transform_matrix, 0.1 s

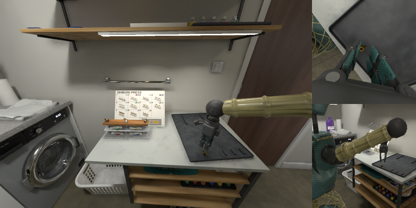R 528 -379 74, 0 1 -100, 54 -84 -1, 26. Base. Camera 141 -18 539, 89 -16 -43, -18 -98 0
matrix: 0.839 0.545 0.003 0.528 0.545 -0.839 0.010 -0.379 0.008 -0.007 -1.000 0.074; gripper: 0.026
base: 0.000 0.000 0.000

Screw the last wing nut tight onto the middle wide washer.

matrix: 0.851 0.526 0.003 0.527 0.526 -0.850 0.010 -0.379 0.008 -0.007 -1.000 0.074
